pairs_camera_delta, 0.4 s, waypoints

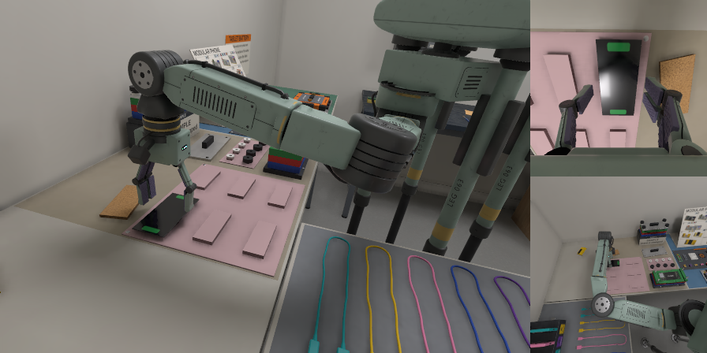R -197 45 608, -9 88 46, -96 -20 20, 81. Base. Camera 381, 9 -88 -46

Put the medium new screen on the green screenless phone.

position x=-2 y=+17 z=+9 rotation rx=+0.0 ry=+0.4 rz=+0.3 | base forward=+0 left=+0 turn_left=+0.0
